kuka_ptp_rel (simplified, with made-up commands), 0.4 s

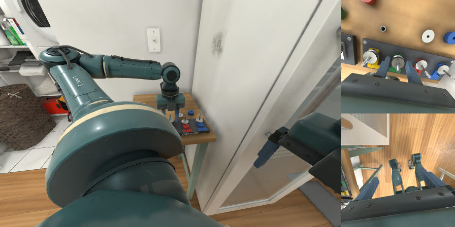R joints 111 5 -77 105 -66 98 -76, 283 56 167, 0 0 -100, 0 -100 0, 110. L joints 55 119 -55 131 104 -82 89, 237 443 51, 0 0 -100, 95 -30 0, 43. Torso joints 254. Base. Head 65 36. Camera 67 79 378, 34 73 -59, 90 -43 0

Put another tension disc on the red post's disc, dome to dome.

R: PTP_REL {A1 -0.08, A2 -0.01, A3 -0.08, A4 0.04, A5 -0.09, A6 -0.07, A7 0.01}
L: PTP_REL {A1 2.13, A2 -0.94, A3 6.28, A4 -2.42, A5 4.21, A6 -7.47, A7 -0.19}
